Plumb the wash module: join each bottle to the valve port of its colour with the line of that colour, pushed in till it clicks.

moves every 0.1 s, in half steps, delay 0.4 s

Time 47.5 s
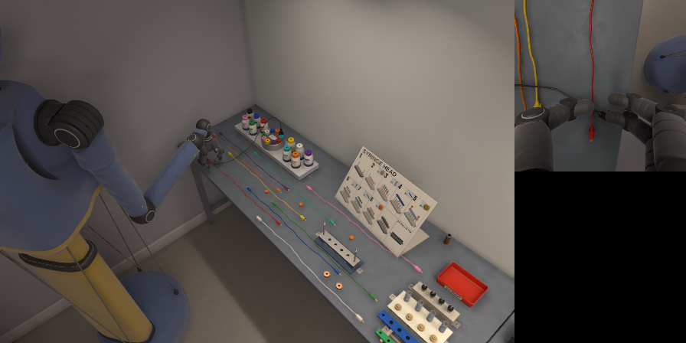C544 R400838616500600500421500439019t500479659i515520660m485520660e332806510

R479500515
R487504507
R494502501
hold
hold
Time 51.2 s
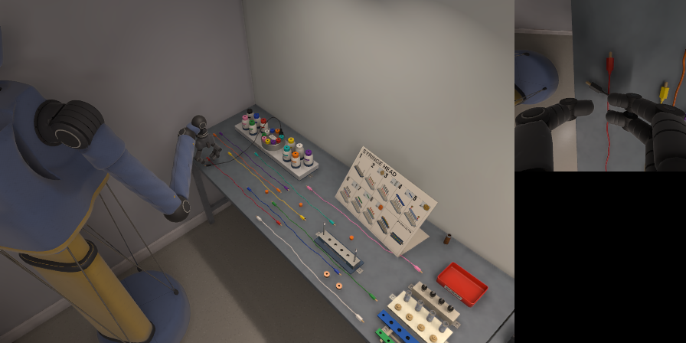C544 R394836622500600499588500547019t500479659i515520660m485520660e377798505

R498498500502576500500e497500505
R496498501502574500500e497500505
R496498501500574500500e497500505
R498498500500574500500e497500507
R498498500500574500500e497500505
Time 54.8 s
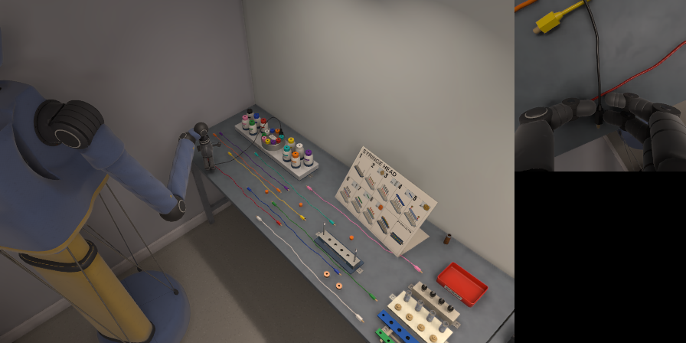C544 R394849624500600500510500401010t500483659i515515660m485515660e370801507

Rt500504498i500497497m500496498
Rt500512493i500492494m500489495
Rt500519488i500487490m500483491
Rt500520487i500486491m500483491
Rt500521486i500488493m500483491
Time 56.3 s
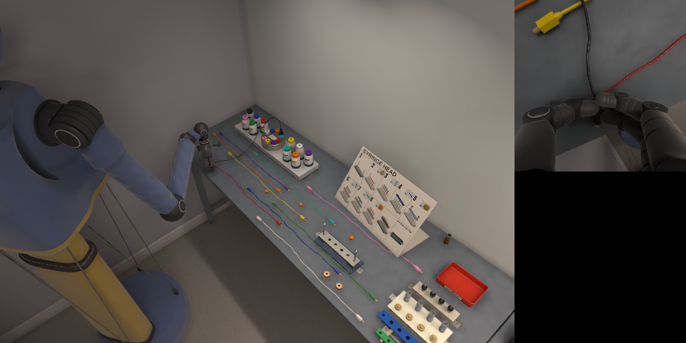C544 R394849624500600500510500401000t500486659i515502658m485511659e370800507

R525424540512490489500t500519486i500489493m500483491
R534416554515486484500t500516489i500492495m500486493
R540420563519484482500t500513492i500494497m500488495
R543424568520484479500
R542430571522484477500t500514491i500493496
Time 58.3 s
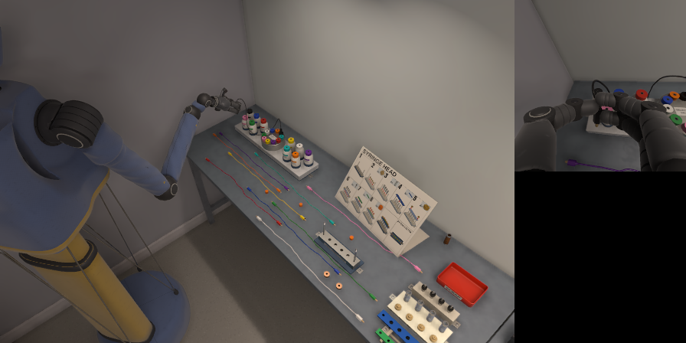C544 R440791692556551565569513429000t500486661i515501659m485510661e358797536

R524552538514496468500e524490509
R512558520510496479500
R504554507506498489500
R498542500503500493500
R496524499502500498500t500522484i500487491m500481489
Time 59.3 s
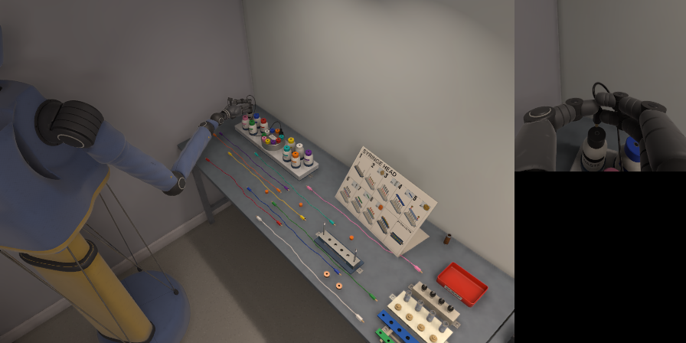C544 R452804710565512575576494435000t500486661i515501659m485510661e366794539

R498498498
R498502498504500499500
R500506498
R500506498503500497500
R500504498503500497500
R498504498504500499500
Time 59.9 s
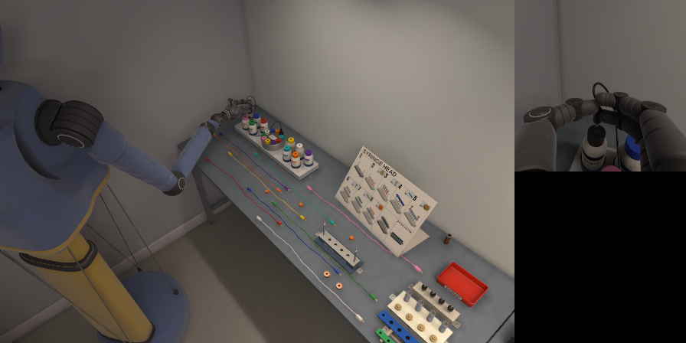C544 R452805710565511575576495435000t500486661i515501659m485510661e366794539

R498506498
R498506498
R498506498
R498506498
R498508498t500515490i500493495m500487494
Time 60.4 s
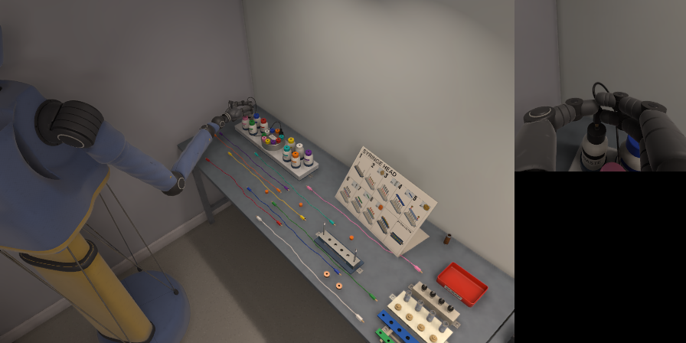C544 R452808710565509576576496435000t500486661i515501659m485510661e365794540

R498512498t500517488i500491494m500485492
R498516498t500519487i500490493m500483491
R498518498t500521485i500488492m500482490
R498520498t500523483i500487491m500480489
R498522498t500525481i500485489m500478487
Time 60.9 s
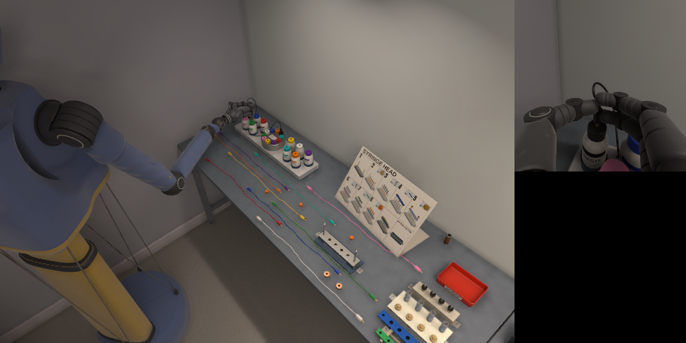C544 R452809710565508576576496435000t500486661i515501659m485511661e365794540

R498524498
R498516498
hold
hold
R496506499t500522483i500487491m500480489e508498500
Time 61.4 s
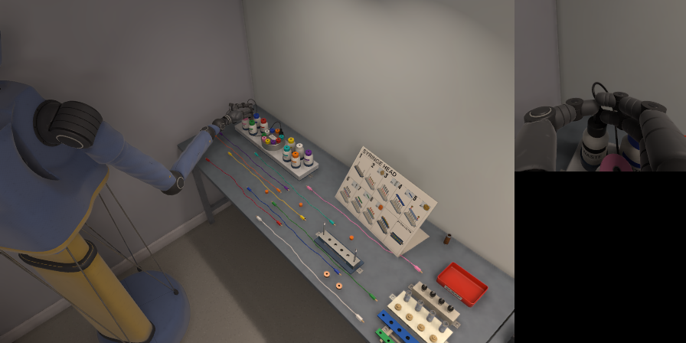C544 R453811710565508576576496435000t500487661i515501659m485511661e364794541

R496500501t500514489i500496495m500488493
R496498501t500498496i500512500m500503498
Rt500493498i500517501m500508499
Rt500492499i500517502m500508500
Ri500509501m500507501
Rt500498500i500502500m500502500
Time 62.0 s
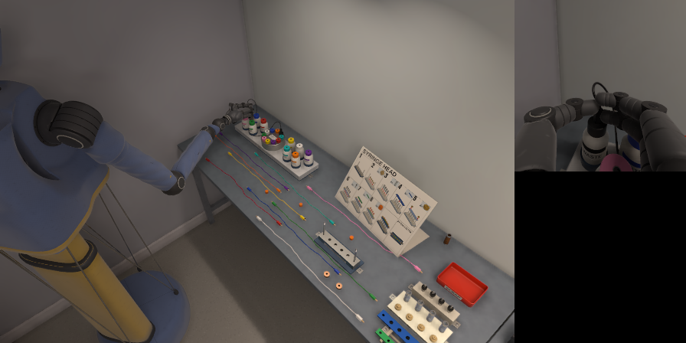C544 R453811710565509575576496435000t500486660i515504658m485512660e365794540

Rt500501500
Rt500501500i500499500m500499500
hold
hold
R489484488498500500500t500499500i500502500m500501500
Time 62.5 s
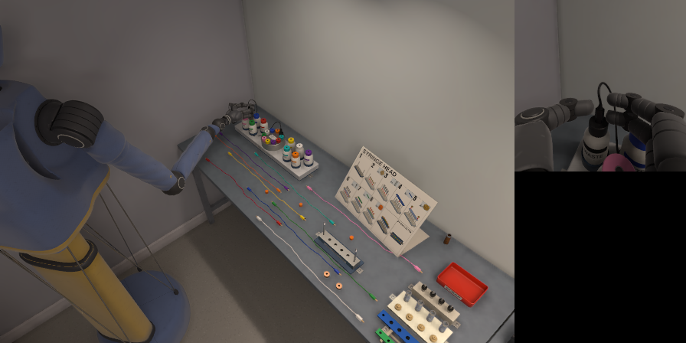C544 R452811710565509576576496435017t500480658i515519660m485519660e365794540

R480470474495500505500
R471462449487500515500
R466456428477500525500
R470462410470502531500e496516446
R481470402467502536500e502512454
R494482395467502536500e503508465
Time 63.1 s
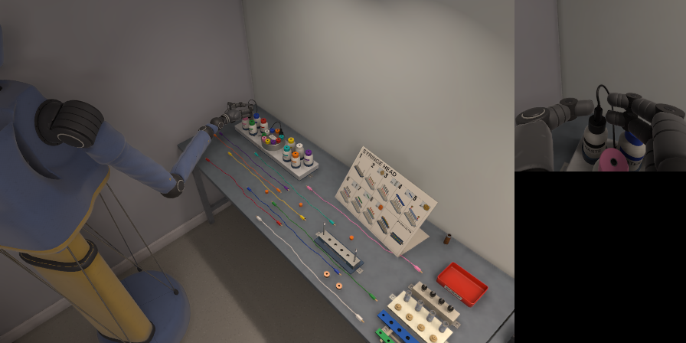C544 R449807704564516575576497435018t500479658i515520660m485520660e364797533

R503488391467504536500e499506476
R510494387466504534500e493504487
R514498386468504531500e484504499
R520502385470504531500e476504511
R526504384471506529500e476502522
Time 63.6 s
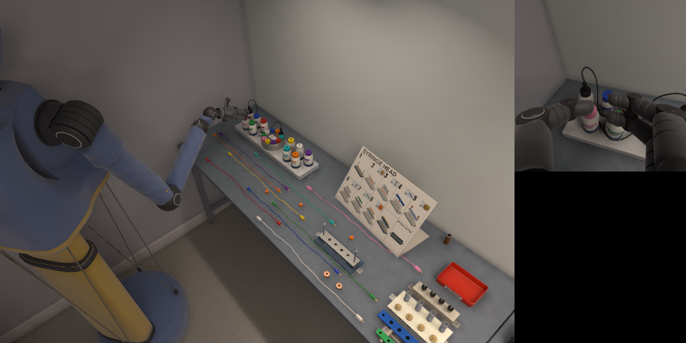C544 R444802677554555564575502434019t500479658i515520660m485520660e362800520

R530508385473506526500e483498524
R533512388473506526500
R537516388474506524500
R541518385476506524500
R543520386476506522500e525494503
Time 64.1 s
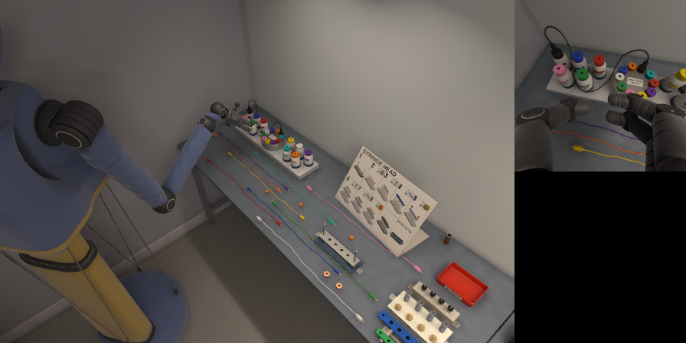C544 R450803645537582544572505431019t500479658i515520660m485520660e354802521

R544520390478506519500e534494497
R546522392479506517500
R548526389481506516500
R549532393481506516500
R549534393483506516500
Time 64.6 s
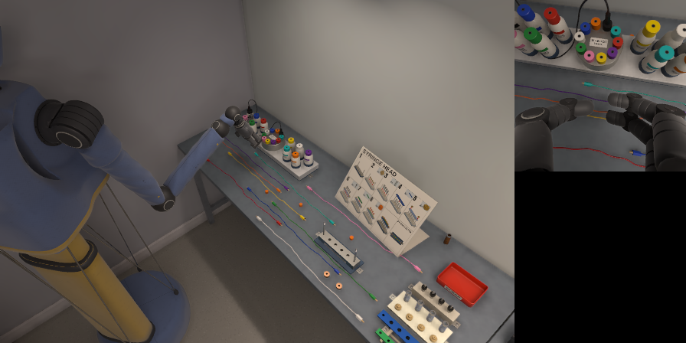C544 R462810612519595523568504426019t500479658i515520660m485520660e356801522

R549538395485504514500
R547542398484504512500
R545548406486504509500
R542550419489504506500
R534550438493504506500
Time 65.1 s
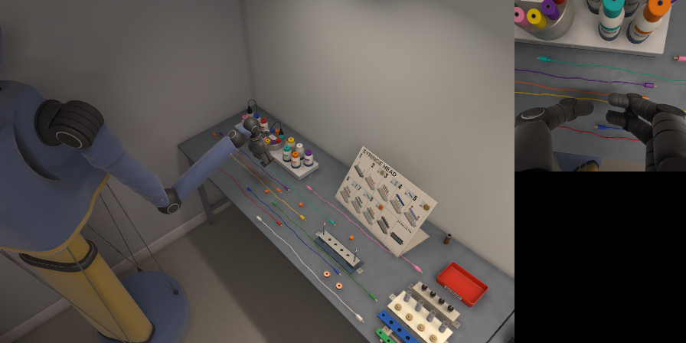C544 R474819586507599510564503423019t500479658i515520660m485520660e365801517

R523546454495502503500
R509538474
R501526487498500498500
R499512496
hold
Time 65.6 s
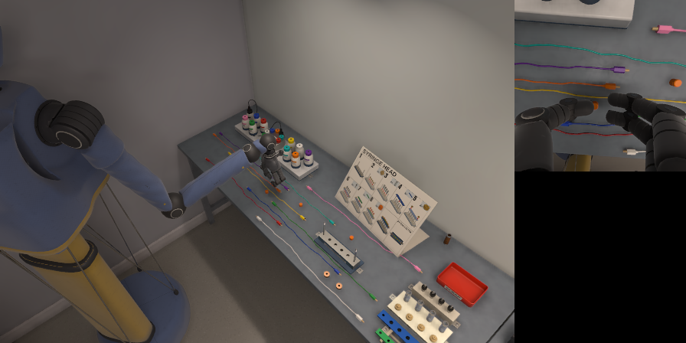C544 R484833566500600501562501421019t500479658i515520660m485520660e371800510

hold
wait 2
R503504512500502500500
R507512523
R509522525500502500500
R508528519
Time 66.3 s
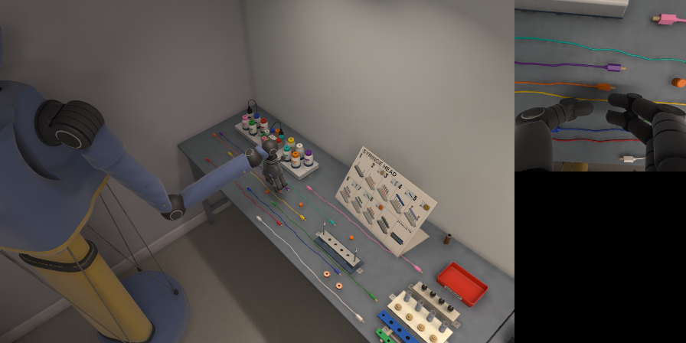C544 R485837564500600500561500421019t500479658i515520660m485520660e370800508

R504528511
R501524506
R498516500
R498508498
R498502498
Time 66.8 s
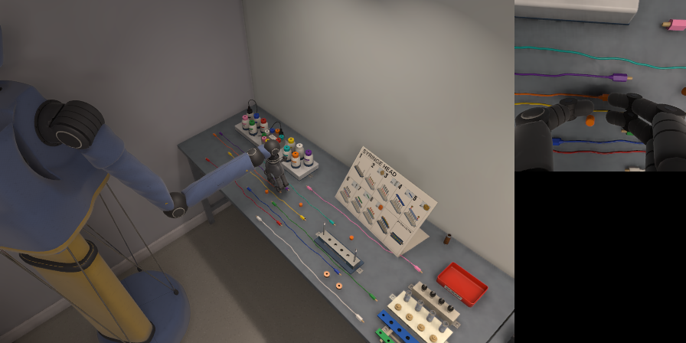C544 R487844570499600500560500420019t500479658i515520660m485520660e373799511

hold
hold
hold
R490496492
R483496485
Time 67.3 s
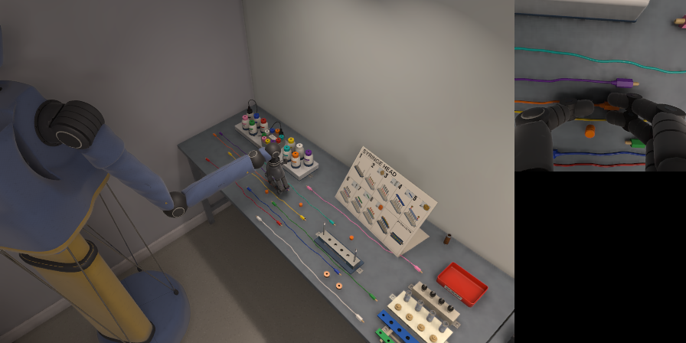C544 R487847570500600500560500420019t500479658i515520660m485520660e372799511

R473498481
R468498476
R465498473
R468496474500502500500
R471498480
R479494486
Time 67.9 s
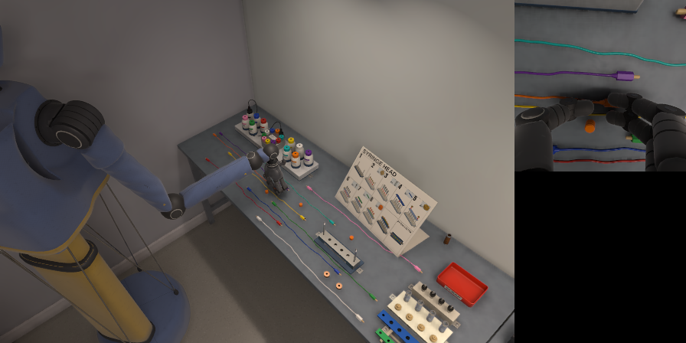C544 R483847567500600500560500420019t500479658i515520660m485520660e367801508

R488482492500496500500
R495468497500490500500e504498511
R500458500500472500500e509496521
R498454502500454500500e510494527
R499462504500442500500e507494531
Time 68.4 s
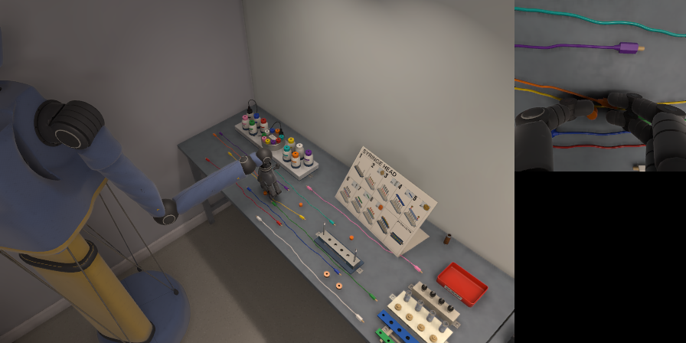C544 R476846562500600500560500420019t500479658i515520660m485520660e361803504

R499474506498438500500e505494534
R499486504498438500500e505496532
R501490506500436500500e502494530
R501498504500436500500
R499500504500438500500
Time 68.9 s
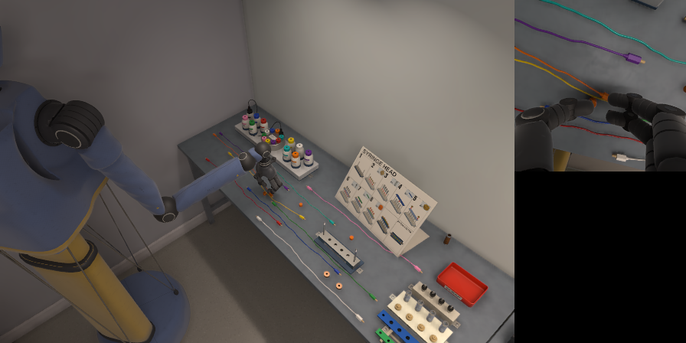C544 R477837563500600500585500447019t500479658i515520660m485520660e361803510

R499502504500444500500
R499502504500452500500
R498502502500464500500
R498500500500476500500
R498498500500488500500
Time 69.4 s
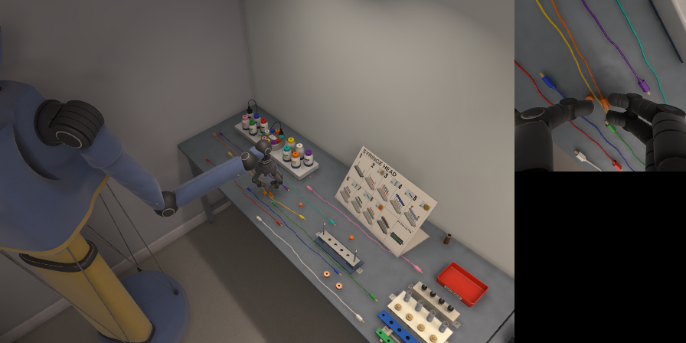C544 R477837564500600500600500504019t500479658i515520660m485520660e360801517

hold
hold
hold
hold
R499514494502490500500
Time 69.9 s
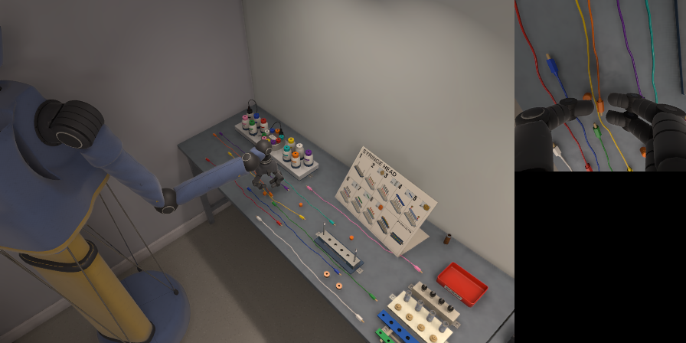C544 R477838565500600500596500529019t500479658i515520660m485520660e360801519

R500530490502478500500
R500538490500480498500
R501538494500490498500
R499530496502496500500
R498518498
R496516499t500502503i500495500m500495500
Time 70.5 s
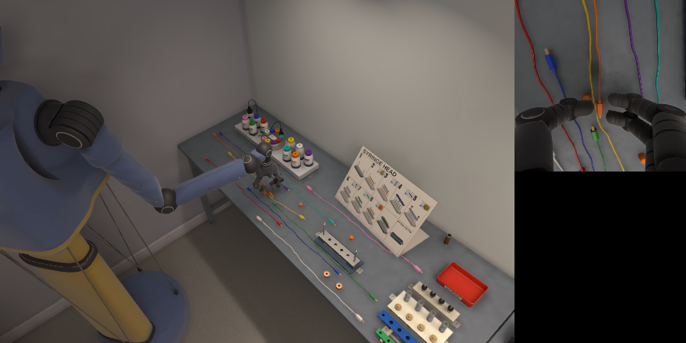C544 R478842564500600500592500538019t500479658i515520660m485520660e359802518

Rt500500504
Rt500500505i500495500m500495500
Ri500495500m500495500
Ri500495500m500495500
Rt500499505i500495500m500495500
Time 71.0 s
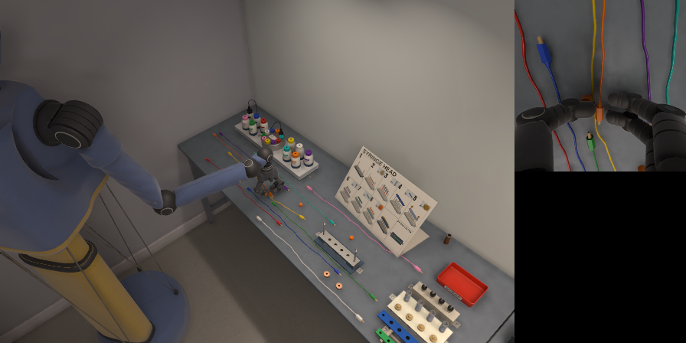C544 R478847563500600500591500541012t500484654i515518660m485518660e359802517

Rt500500505i500495500m500495500
Ri500495500m500495500
Rt500500504m500497500
Rt500500504m500501500
R496512501500500498500t500500505
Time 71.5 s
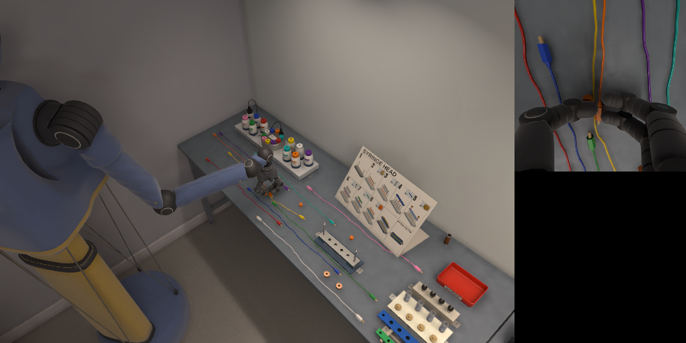C544 R478846563499600500591500541003t500485654i515511660m485510660e360802517

hold
Rt500499505
Rt500500505
hold
Rt500497503i500498499m500497499
